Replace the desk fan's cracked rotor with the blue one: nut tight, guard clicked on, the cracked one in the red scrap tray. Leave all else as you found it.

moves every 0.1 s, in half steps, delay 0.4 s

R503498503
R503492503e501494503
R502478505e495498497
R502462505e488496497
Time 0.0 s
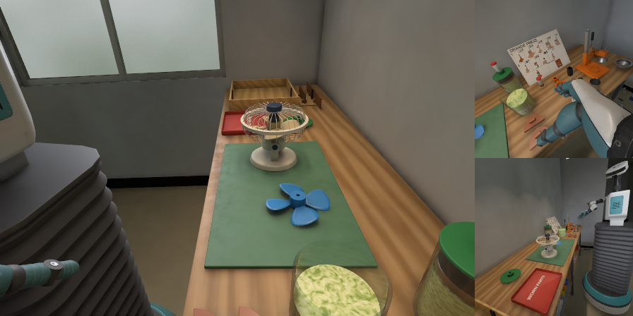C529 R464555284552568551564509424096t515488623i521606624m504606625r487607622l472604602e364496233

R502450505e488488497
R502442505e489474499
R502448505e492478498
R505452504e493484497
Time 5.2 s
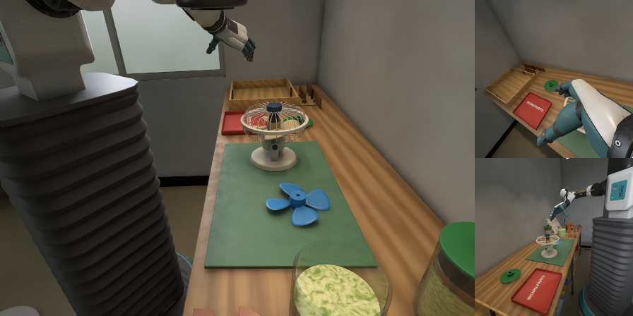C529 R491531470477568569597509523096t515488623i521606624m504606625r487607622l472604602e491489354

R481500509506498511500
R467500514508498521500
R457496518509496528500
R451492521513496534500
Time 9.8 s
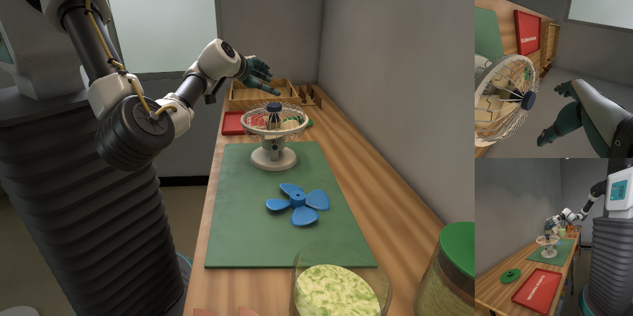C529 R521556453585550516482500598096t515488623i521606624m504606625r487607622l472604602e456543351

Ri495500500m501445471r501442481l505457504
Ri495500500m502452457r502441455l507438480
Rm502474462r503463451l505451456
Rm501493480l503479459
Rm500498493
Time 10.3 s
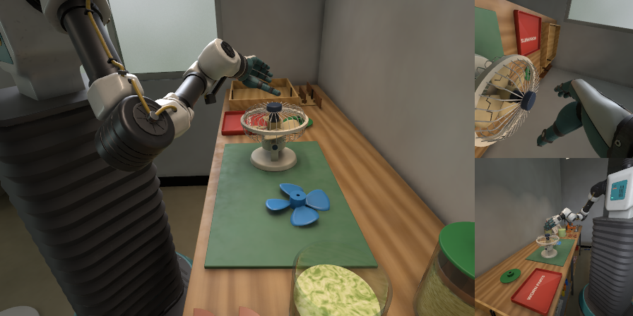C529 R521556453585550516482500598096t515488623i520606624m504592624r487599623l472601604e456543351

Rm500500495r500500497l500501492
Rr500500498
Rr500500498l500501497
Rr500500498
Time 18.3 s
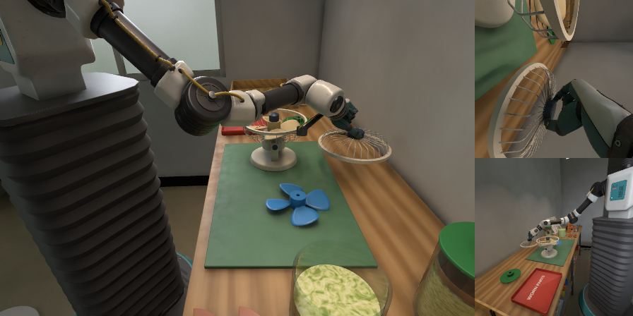C529 R584592442574567502497501600024t514521624i514575625m506545562r489543556l478542551e478545385

R496516500
hold
R496500500
hold
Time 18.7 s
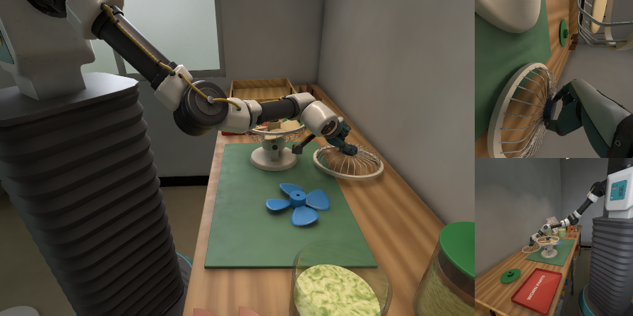C529 R581605442574567502496502600024t514521624i514575625m506545562r489543556l478542551e477547390

hold
Rt500516497i503484497
R497500501500498500500t500502500i500498500
Rt500498500i500502500
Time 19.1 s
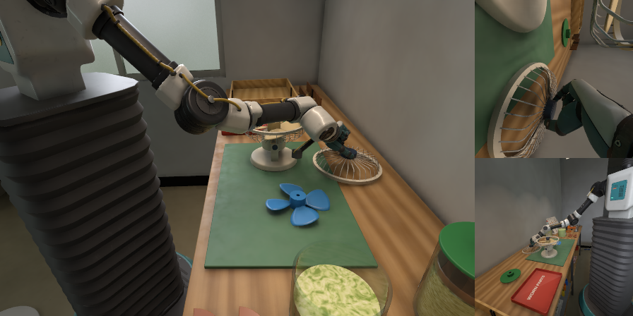C529 R581607442574567502496501600024t514521624i514575625m506545562r489543556l478542551e477547391

Rt500497500i500504500
Rt500490499i500509500m500499502r500499502l500499501
Rt501486499i501513500m500499507r500498504l500498504
Rt501491500i501507500m500499509r501496505l501497504
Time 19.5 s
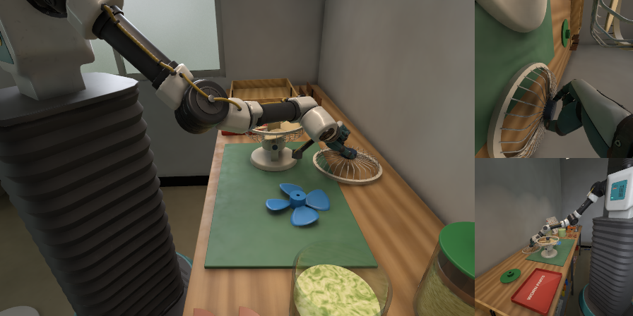C529 R582607442574567503495501600026t514519625i514575625m506545562r489543556l478542551e477547391

Rm500499507r500499506l501499505
Rm500500505r500500504
R496496500m500500503r500501503l500500503
Rt500501500r500500502
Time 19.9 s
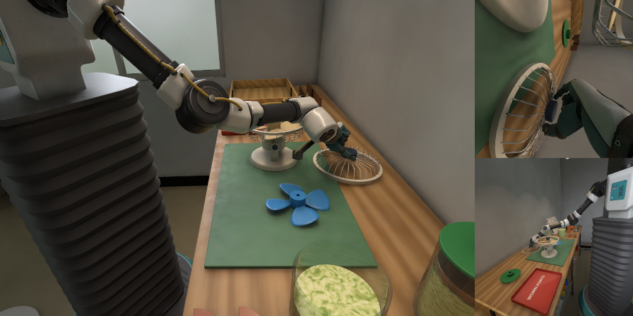C529 R582608442574567503495501600043t514508624i514587625m506544567r490542559l478540553e477547391

R495494497r500500502l500500502
hold
R495494497l501500501
Rr500499501
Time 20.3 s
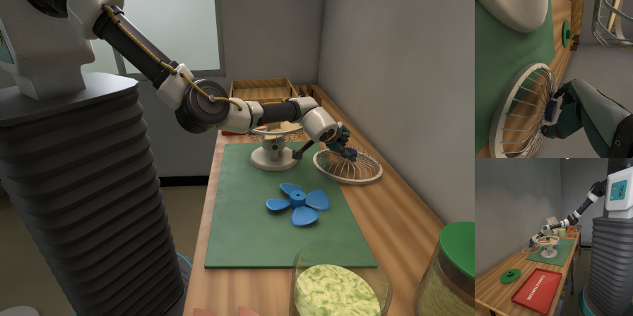C529 R581608442574567503495501600044t515506624i515587625m506543573r490541564l478539558e477547391

hold
hold
R482474501
R465452499499502502500
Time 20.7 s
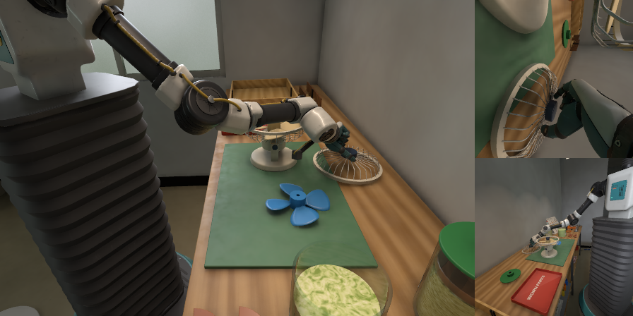C529 R581608442574567503495501600043t515507624i515587625m506543574r490541565l479539559e477547391

R461436499500510504500
R469428501501522507500
R480422506500536513500
R488418508503546517500
R491410509505554518500
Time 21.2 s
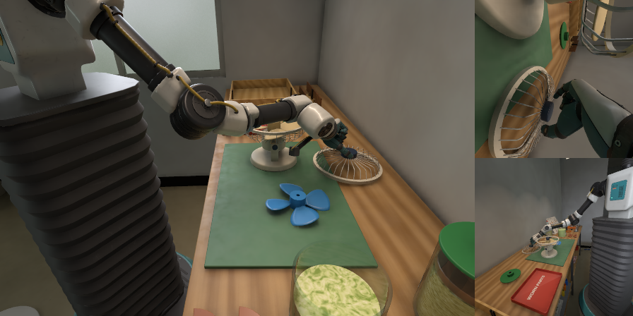C529 R578603442574568502496502600043t515507624i515587625m506543574r490540566l479539560e474549385

R490406508507558519500
R485404509509558519500
R481404509511558518500
R478408510512558517500
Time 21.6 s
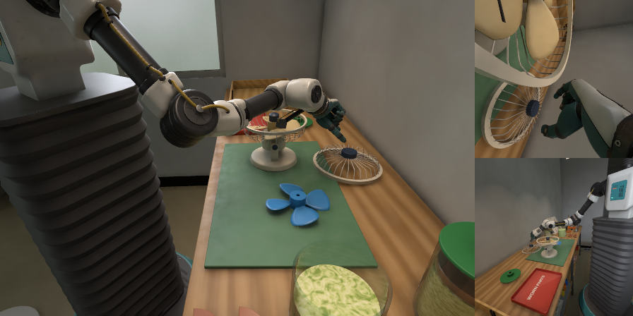C529 R573588442566574487518501598043t515507624i515587625m506543574r490540566l479539560e472550381

R473408510514558517500
R464412512515558516500
R457418513516558514500
R446432517517558510500
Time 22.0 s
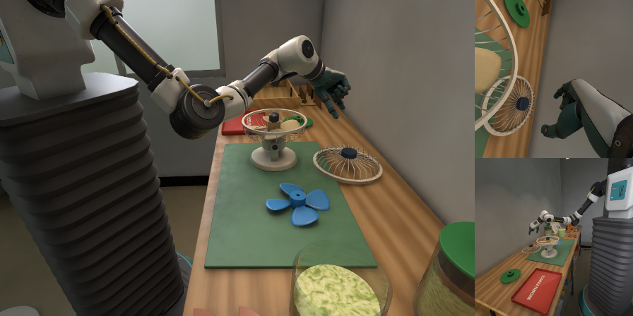C529 R570569442546583468556501583043t515507624i515587625m506543574r490540566l479539560e475549390

R434442518518558508500
R425466520519556507500
R417490521520556505500
R417516523521556503500
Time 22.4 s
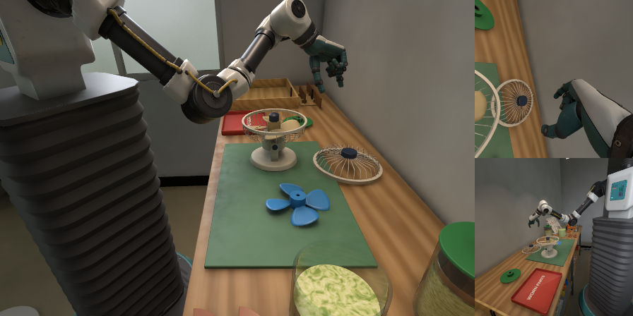C529 R562552444522591464585500552043t515507624i515587625m506543574r490540566l479539560e479546404

R419534522521558503500
R429550520520556500500
R435558516520556496500
R443564513518554495500
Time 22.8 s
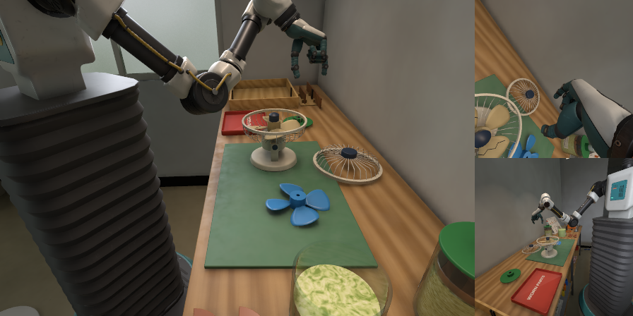C529 R547545448504596473599499513043t515507624i515587625m506543574r490540566l479539560e474548418

R453562511516550494500
R468554507514540493500
R480544504511530494500
R490524502506518496500
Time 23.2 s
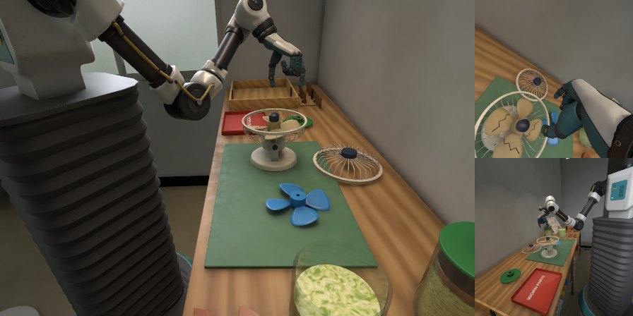C529 R531555453497599488596500471043t515507624i515587625m506543574r490540566l479539560e461555425

R495508502
R497500501500502500500
hold
hold
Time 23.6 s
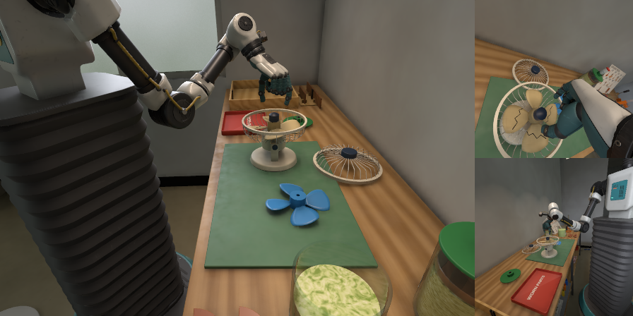C529 R525567455499600499583500444043t515507624i515587625m506543574r490540566l479539560e451559425

hold
hold
R498496499
hold
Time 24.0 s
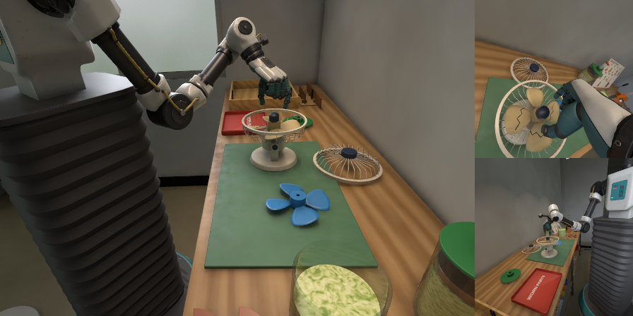C529 R524568455500600500581500441043t515507624i515587625m506543574r490540566l479539560e451560426

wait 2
Rt500499500i501501500m500500502
Rt500494501i503507501m499502516
Rt500487500i506513500m498516537
Rt501484498i506514499m499548546
Rt501487498i506510499m501558533
Ri504507499m502539513
Rm502521501
hold
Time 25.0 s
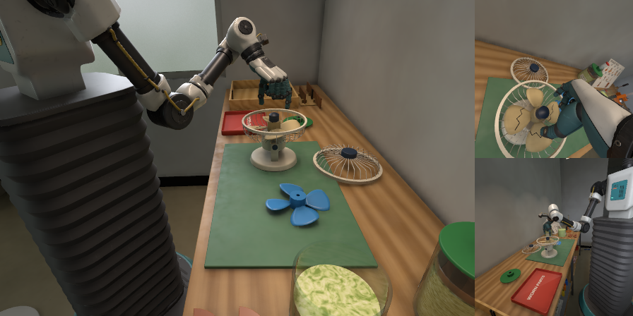C529 R524568455500600500581500441055t514500625i518594626m505546593r490540566l479539560e451560426

Rt500502501i500498501m500499499
R498508499t500514501i500488501m500490499
R498526499t500511501m500489500
R496534498t500513501i500488500m500488500
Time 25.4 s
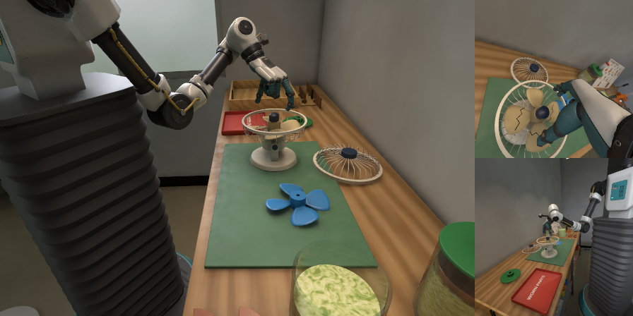C529 R524568455500600500581500441096t515488623i524606624m506601626r490540566l479539560e451560426

R496530500i500489500m500488500
R497524501t499505499i500488500m500488500
R498522499t500508499i500488500m500488500
R498514499t500510500i500489500m500493500
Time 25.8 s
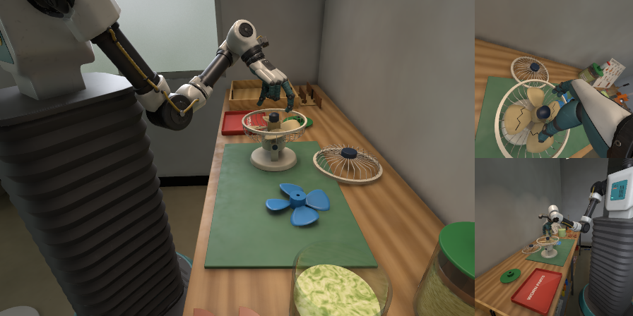C529 R525571455500600500581500441083t515497625i524595626m506596625r490540566l479539560e450560425

Rt500510500i500495500m500495500
Rt499500500i500499500m500499500
Rt500507499i499496499m500494499r500500499l500500499
Rt500504500i500498500m500498500r500501500l500501500
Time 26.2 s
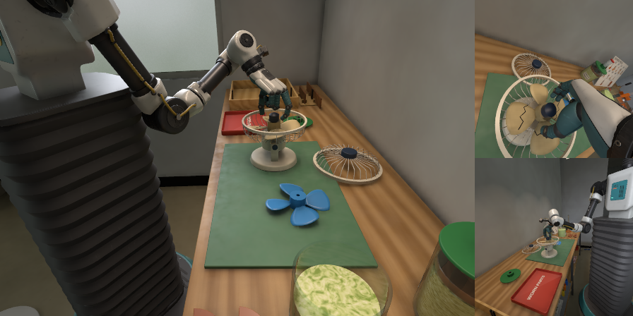C529 R524577455500600500581500441060t515506625i524581625m506581625r490540566l479539560e448561423

Rt500505500l500500501
Rt501506500i500497500m500498500l501500500
Rt500501500i500501500m500501500l500499500
Ri500501500m500501500
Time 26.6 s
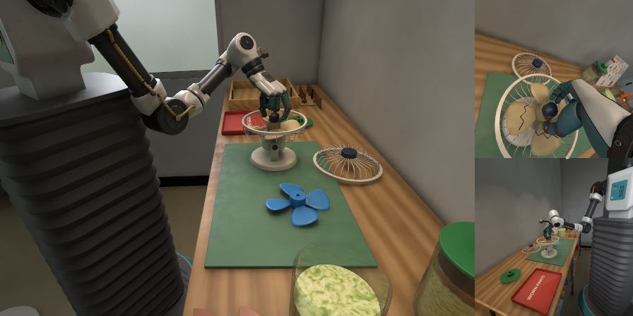C529 R525578455500600500581500441047t515514625i524575625m506575625r490540566l479539559e448562422

Rt500504500i500495500m500495500
Rt500505500i500495500m500495500r500499500
Rt500505500i500495500m500495500
Rt500505500i500495500m500495500
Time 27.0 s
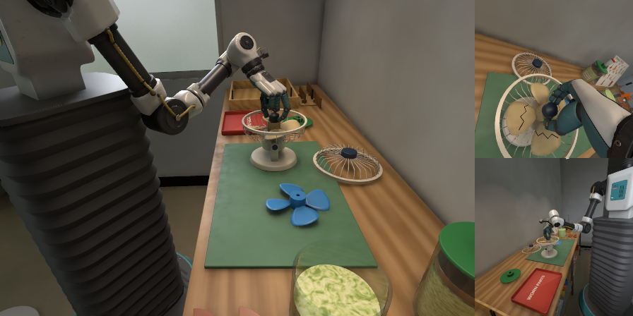C529 R525578455500600500581500441038t515520624i524573625m506574625r490541566l479539560e448562422

Rt500499500i500495500m500495500
Rt500499500i500499500m500495500
Rt500504499i500498499m500499499
Rt501521495i499490497m499492497r500501498l501501498
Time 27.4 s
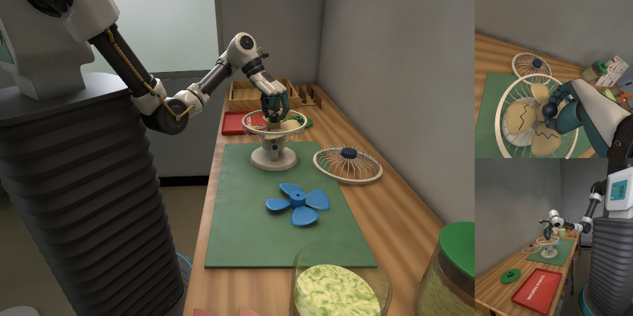C529 R524578455500600500581500441029t515524625i524568625m506569625r490540566l478539560e448562422

Rt503535487i498483494m499486493r500500497
Rt505541481i497479492m499481491r500500497l501500497
R497496501r500500497l501500497
R497502501500496500500t505539482i496479493r500500497
R497508501500488500500i496479492r500500497l500500498
R496508500500480500500r500500497l500500498
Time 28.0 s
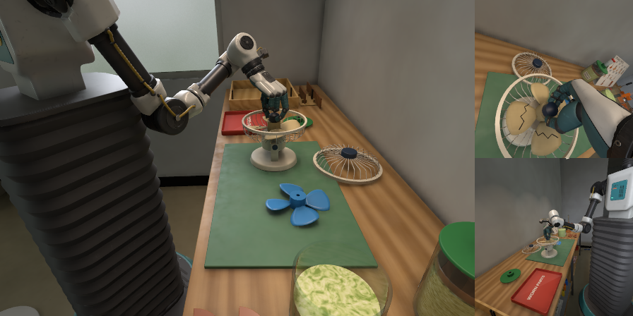C529 R524579455500600500581500441023t515527624i524566625m506564625r490540564l479539558e448562422

R496508500500474500500
R497508501499468502500i497477492r500501497l500501498
R497508501499466502500
R497508503501464503500t500538482l500501498
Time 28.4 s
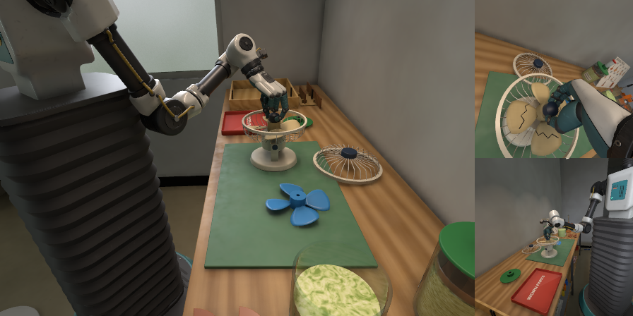C529 R524579455500600500583499444021t515528624i524566625m505563624r490540561l479539555e447562422

R498508504501464503500t498538482i498476491r499501499l500501499
R497508505499462502500
R497508505499460502500t496538482m500485493r500501499l500501499
R497508505499458502500
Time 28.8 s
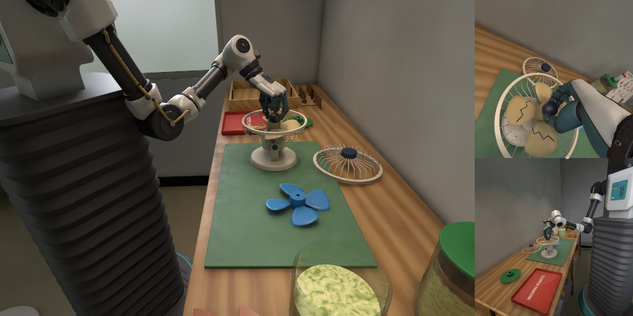C529 R524579455501600500592499462021t520528624i523567625m505562624r490541558l479540553e445564417

R497508505498462504500
R497508503498478504500t500537483i496477492r499501499
Rt504537483i496478492m500482491
hold
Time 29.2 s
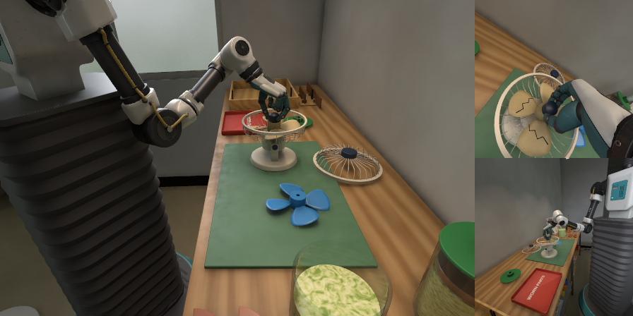C529 R524579455501600500599499486021t519529624i524566625m505562624r490542557l478541551e445565409

hold
R496502500499492502500t506534485i495481493m501484493r500501500
R496496500499480502500t506527490i496485495m501488495
R496496500499464502500t505523492i496486496m501489496
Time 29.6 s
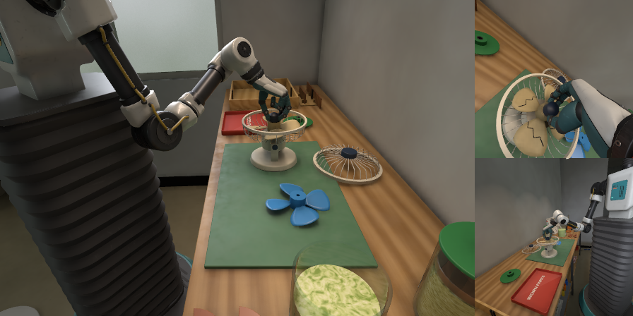C529 R524579455501600500600499503020t511529623i525565625m505564625r490542556l478542551e446565405

R496496500499448502500t504518495i498489497m501492497
R497496501499426502500t503513497i498491498m501495498
R497498501499408502500m500494498
R496498500501400503500t503515496i498489497m500492497
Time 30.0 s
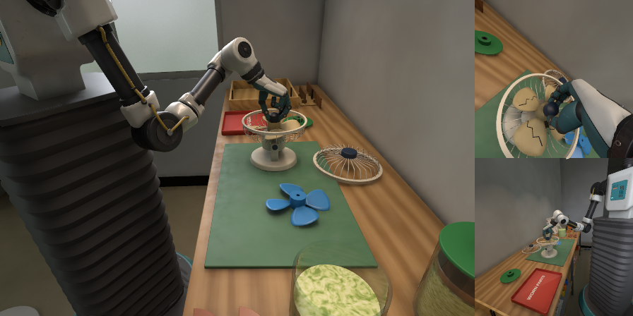C529 R524579455501600500600499509021t512529623i524565625m506564625r490543556l478542551e447565403

R496498500501396503500m500493497
R496498500501398503500t502514496i498489497
R494498499501402503500t502513496
R494498499500404500500t503513497
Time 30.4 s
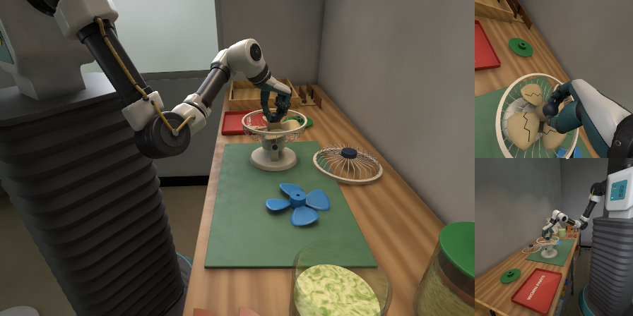C529 R525579455501600499583500556023t513528624i524566625m506564625r490543556l478542551e456560384

R494498499500404500500i498490497
R494498499499402502500t504513497m500493498
R494498499499410502500
R494498499499422502500
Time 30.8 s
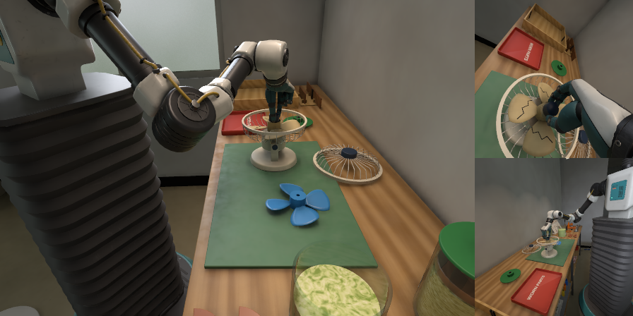C529 R525579455500600500524500597022t513528624i524566625m506565625r490543556l478542551e473544369

R495498497499444502500
R493496497499462502500
R493496497500478500500
hold
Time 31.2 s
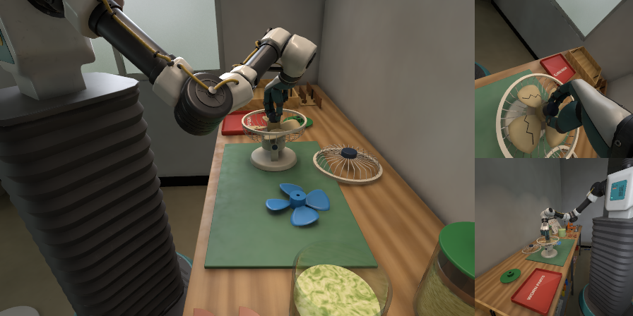C529 R525579455501600500459500591023t513527624i524565625m506564625r490543556l478542551e480542381

hold
R496496498500500500500
hold
hold
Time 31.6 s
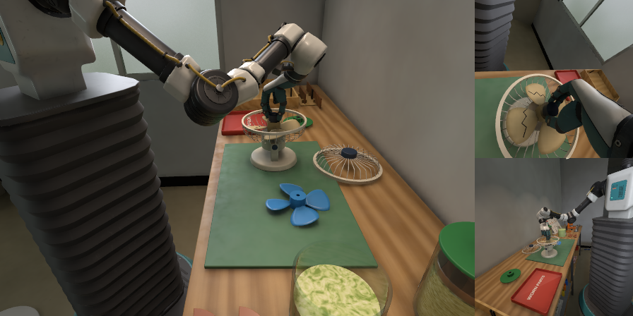C529 R525578456500600501433500574023t514527624i524565625m506563625r490543556l478542551e482542391

hold
R495496497498502499500t503513497i498492498m500496498
R495498497497508501500t502506499i499496499m500498499
R495498496497524501500t500499500i500501500m500501500
R495498496498542499500t501497500i500503500m500502500
R495496496498570499500t501496500i500505500m500504500
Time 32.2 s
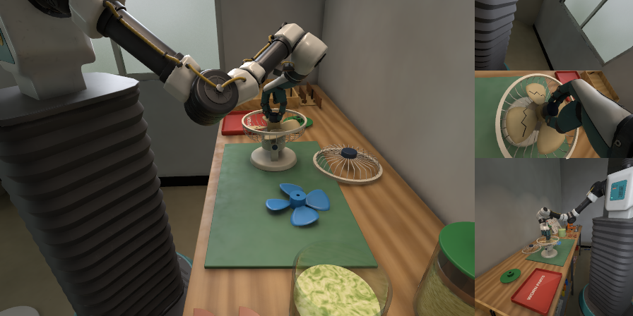C529 R525578456500600501433499574023t514527624i524565625m506564625r490543556l478542551e482542391

R497496497500592500500t502493500i500508500m500509500r500499502l500499501
R498496499500600500500t501495500i500506500m500509499r500500504l501498506
R497496501500600500500m501507499r500499504l500499504
R497496503503598499500m501501500r500498506l500499503
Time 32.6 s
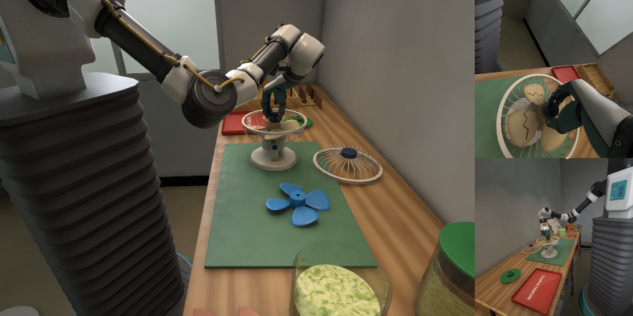C529 R525579455500600500445500584027t513525624i524567625m506566625r490543556l478542551e481542386

R497496505501598498500r500498505l500500502
R498498504501602498500r500499504
R498498504501604498500l501500502
R499496502498606499500r500500502
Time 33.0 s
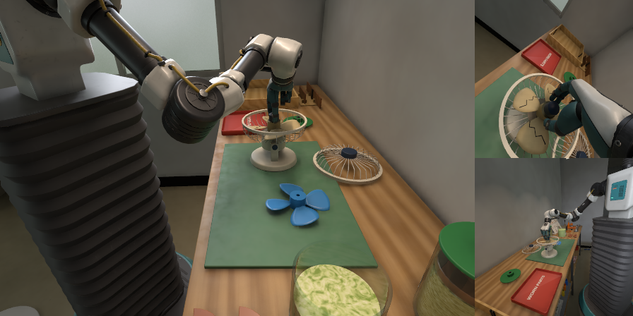C529 R524578454499600499510501599041t515519624i524574625m506576625r490543560l478540555e475542370

R499496502498608499500t500501500l500500502
R498498504498610499500l500500502
R497498503497612501500
R497496503497606501500
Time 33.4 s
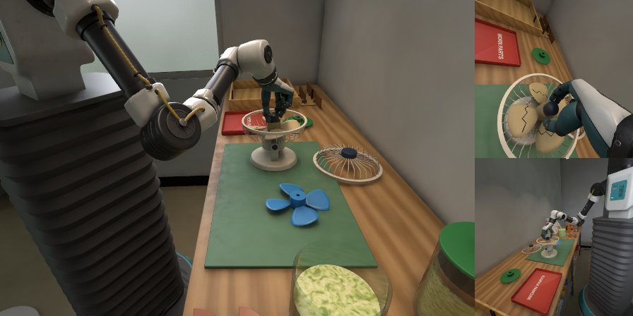C529 R524578455500600501573500568041t515519624i524574625m507575625r490541565l478540557e460556378

R497496503497588501500
R497496501498568499500
R497496501498550499500
R497496501497530501500
